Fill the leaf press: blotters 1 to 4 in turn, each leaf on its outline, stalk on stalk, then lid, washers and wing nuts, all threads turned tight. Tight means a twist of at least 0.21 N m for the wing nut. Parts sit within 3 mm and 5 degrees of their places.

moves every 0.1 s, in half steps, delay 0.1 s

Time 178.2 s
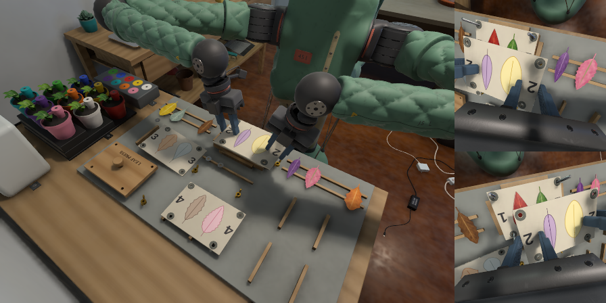C548 R502627380523596484579473445034e403579479 L532627359477596515580527446034e667574323

R499504559e489512548 L493504562
R500504542 L497504545
R502504524 L498504529
R502500512 L498504516
hold
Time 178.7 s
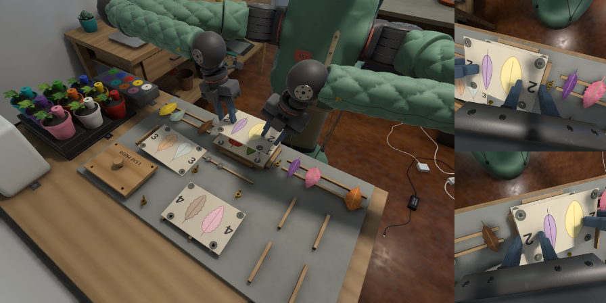C548 R501629389522596485580473446034e402581488 L531628369477596515580527446034e663574323

R504498501
hold
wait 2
R506502499 L501502504
R506506499 L502506502
R506510499 L502512502
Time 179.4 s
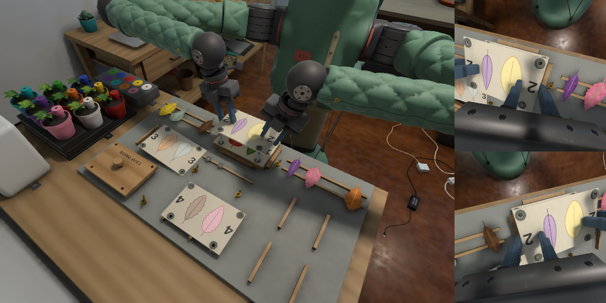C548 R501630390522596485580473446034e401581488 L531629369478596516580527446034e663574322

R504512499 L501514504
R504510499 L501512504
R504506499 L501506504
L500502502
hold
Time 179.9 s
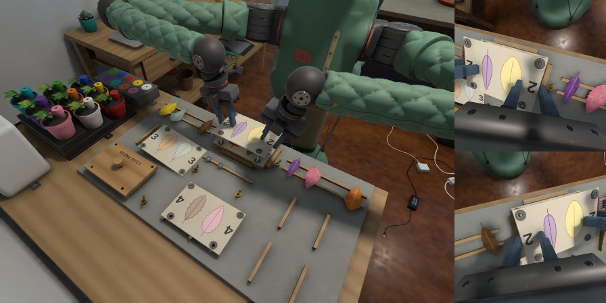C548 R501633390522596485580473446034e401582488 L531632369477596516580527446034e663576322

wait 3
R504508499 L501510504e494504499
R504520499 L501522504e495514497
R504530501 L501532504e495524495
R504532501 L501534504e493526495
R504526499 L501528504
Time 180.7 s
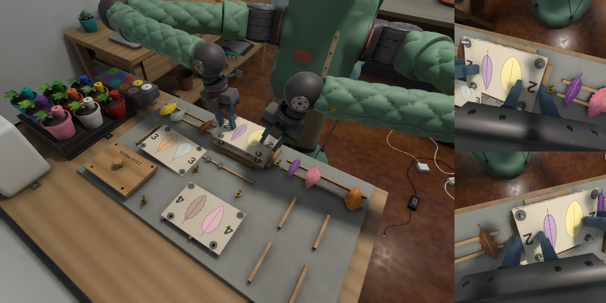C548 R501637390522596485580473446034e401584488 L531636369477596516580527446034e663577322

R506516499500500498513 L501516504500500500513
R506504499 L501504504
R504500501 L501500504
hold
hold
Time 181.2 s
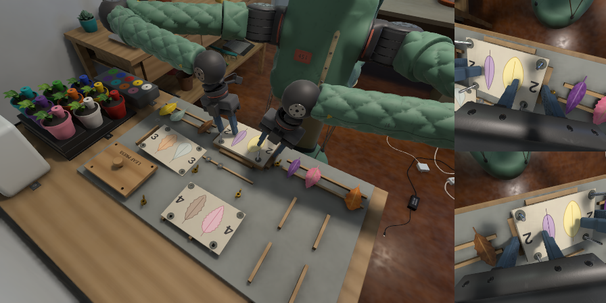C548 R501641389523596485579472446047e401586488 L531640370478596516580527446047e662579322

hold
hold
hold
R504496499 L504498499
R506496499
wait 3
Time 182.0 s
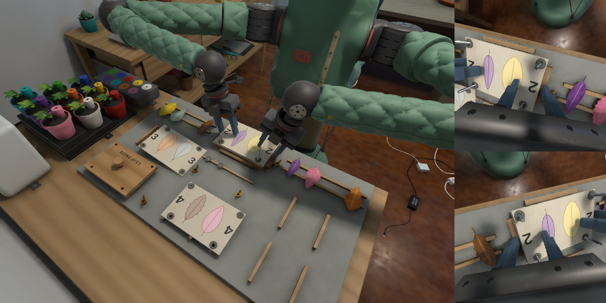C548 R501641389523596485579472446047e401586487 L531641369478596516580527446047e662579322

R502480502 L504480501
R500460502 L508460499498500500500
R495436507500500502500 L512438496498500498500
R486426512e504472514 L513428494497500496497
R473440520503500504500e500482526 L515442492497500494500
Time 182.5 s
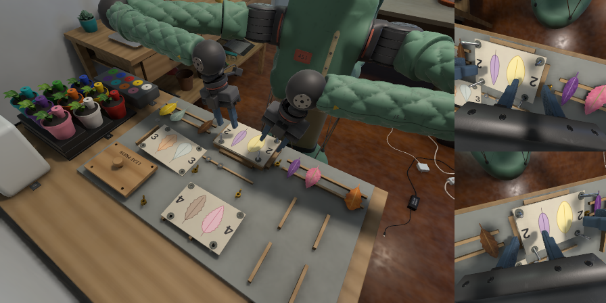C548 R500632390523596485580473446047e401584488 L532632369478596515580526446047e664576322

R460466528503500506500e498498539 L521468489495500493500
R447488538505500507500e496512551 L524490484495500491500
R434496546505500509500e496512567 L528496482493500491496
R423498554507500509500 L530498481493500491500
R416498559508500511500 L530498483495500491500
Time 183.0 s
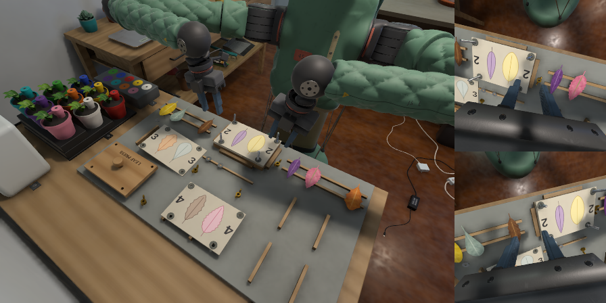C548 R487626399517598488581479445047e400582502 L537626365485598510581518445040e666570324

R411498564508500513500 L530498481495500491500
R409498564508500513500 L530498481493500491496e505486505
R409502564508500513500 L530502481492502489500e505488503
R414508562508500511503 L528508484492502489500
R423522554508502511500 L526524484495500491500
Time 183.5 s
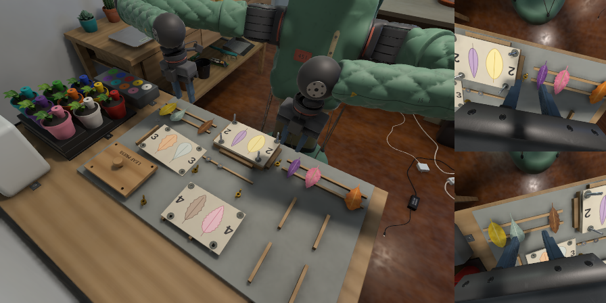C548 R463627415508600495582491444047e402589527 L544627360494600504582508443036e669566325

R430536547507502509500 L524538486495500493497
R445546539505500509500 L521548489495500495500
R458546531503500508500 L515546492497500496500
R473536522503500506500 L512536496497500496500
R484522513 L508522499
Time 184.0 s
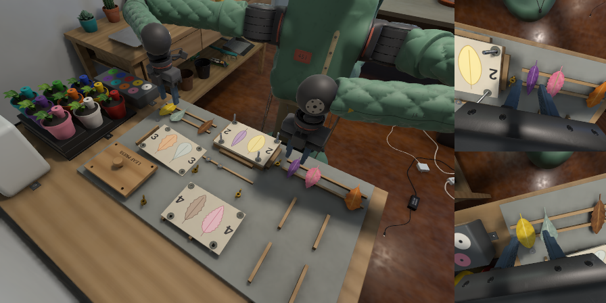C548 R448638426501600499582499443050e405596543 L549638357499600501582501443033e671570325

R495508507 L504508499
L504502499
hold
R502496500
hold
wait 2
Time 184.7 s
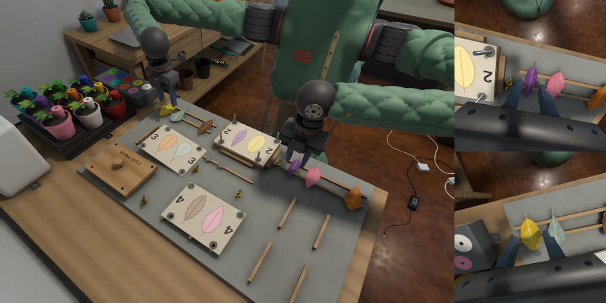C548 R446640427500600500582500443050e406597546 L549640357500600500582500443033e671572324

R502506500 L502508500e492500499
R502516500 L502518500e491506497
R500522500 L502524500
R502522502 L502522502
R502518502 L502518502
R502510502 L502510500
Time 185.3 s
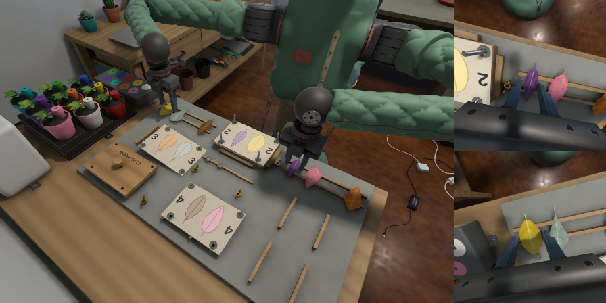C548 R446644427500600500582500443050e406598546 L549644356500600500582500443033e670573324

R502504502 L502504500
hold
hold
R502496500500500500497 L502498502500498500497
R502496500500500500496
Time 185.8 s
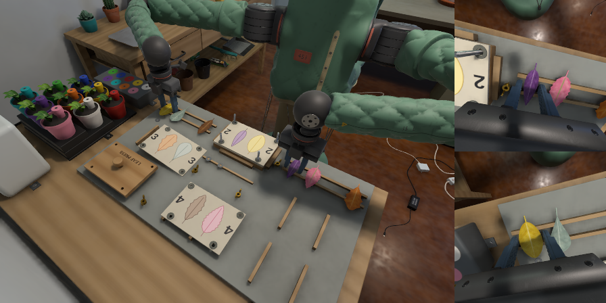C548 R446646427500600500582500443050e406598546 L549646356500600500582500443033e670574324

L502496502500500500500
R502496502500500500497 L502496502500500500497
hold
L502498500500500500497
R502496502500500502496
